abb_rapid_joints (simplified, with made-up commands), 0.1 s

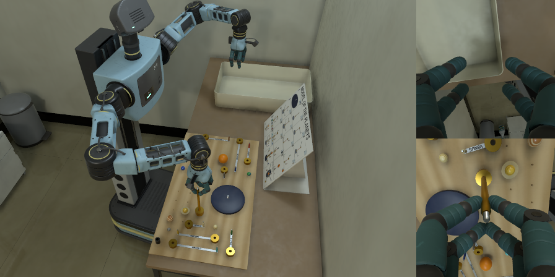R joints 96 69 -99 108 91 -86 -140, 450 -311 147, 0 0 -100, -100 2 0, 3, tips 19 -10 130, 19 10 131, -19 5 130, -19 -5 130. L joints 144 82 -126 114 104 -103 122, 387 370 272, 0 0 -100, 0 -100 0, 43, tips 19 30 131, 19 -29 131, -19 -29 131, -19 29 131. Torso joints 668. Base. Camera 738 -1008 1175, -24 66 -71, 94 34 0
T_ROB_R: MoveAbsJ [96.5,68.8,-98.9,108.3,91.4,-86.5,-139.7], v10, fine, tool0;
T_ROB_R: g_MoveTo 3.1;
T_ROB_R: Set_thumb [18.6,-9.8,130.1];
T_ROB_R: Set_index [18.6,9.5,131.2];
T_ROB_R: Set_middle [-18.6,4.7,130.0];
T_ROB_R: Set_ring [-18.6,-5.1,129.9];
T_ROB_L: MoveAbsJ [143.9,81.6,-125.9,114.5,103.9,-103.1,122.1], v10, fine, tool0;
T_ROB_L: g_MoveTo 42.8;
T_ROB_L: Set_thumb [18.6,29.6,131.0];
T_ROB_L: Set_index [18.6,-29.4,131.0];
T_ROB_L: Set_middle [-18.6,-29.4,131.0];
T_ROB_L: Set_ring [-18.6,29.4,131.0];
Set_torso [668.5];
Set_base [0.0,0.0,0.0];

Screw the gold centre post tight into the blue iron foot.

T_ROB_R: MoveAbsJ [98.4,63.0,-96.7,104.2,93.8,-89.7,-138.1], v300, fine, tool0;
T_ROB_R: g_MoveTo 0.0;
T_ROB_R: Set_thumb [18.6,11.8,118.1];
T_ROB_R: Set_index [18.6,-23.1,109.3];
T_ROB_R: Set_middle [-18.6,-24.4,109.5];
T_ROB_R: Set_ring [-18.6,24.0,109.5];
T_ROB_L: MoveAbsJ [143.9,81.6,-125.9,114.4,103.9,-103.1,122.0], v10, fine, tool0;
T_ROB_L: g_MoveTo 42.9;
T_ROB_L: Set_thumb [18.6,29.5,131.3];
T_ROB_L: Set_index [18.6,-29.4,131.5];
T_ROB_L: Set_middle [-18.6,-29.4,131.5];
T_ROB_L: Set_ring [-18.6,29.4,131.5];
Set_base [0.0,-0.1,0.0];
